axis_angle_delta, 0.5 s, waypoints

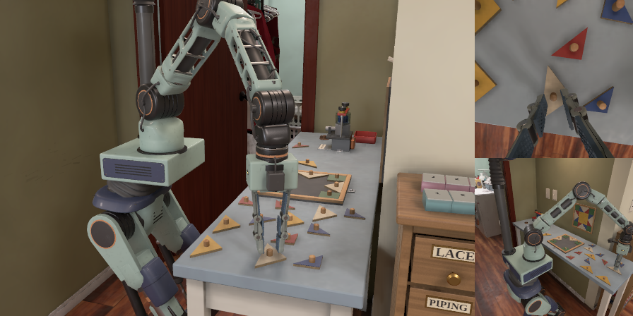R 455 -355 38, 0 1 -100, 91 42 0, 28. Base. Camera 668 -1214 461, -30 92 -27, 95 31 0

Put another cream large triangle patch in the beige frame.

position: 0.0 0.0 -0.6; rotation: -0.87 -0.49 -0.05 0.3
